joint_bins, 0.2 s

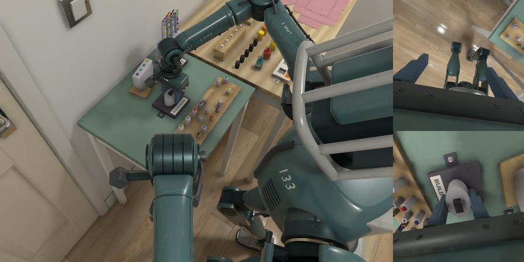R joints 109 55 -125 99 -83 69 -32, 467 -308 46, 1 -1 -100, 95 -31 1, 39. L joints 135 45 -98 118 -51 97 -107, 316 156 310, 0 0 -100, 0 -100 0, 110. Torso joints 313. Base. Camera 259 336 877, 9 -53 -84, -97 -25 5

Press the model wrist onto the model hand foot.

125 127 128 127 127 126 128 67 128 128 128 128 128 128 128 255 128 128 128 128
